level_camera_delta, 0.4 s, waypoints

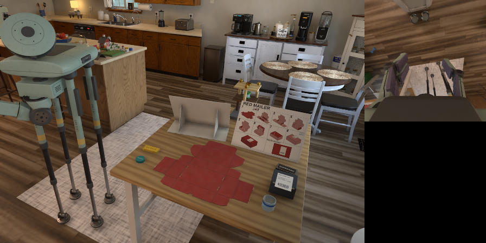R -1050 588 746, 0 100 0, -79 0 61, 80. Base. Camera 927, 1 48 88, 100 -2 0

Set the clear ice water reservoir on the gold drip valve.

R500500500 B591461618
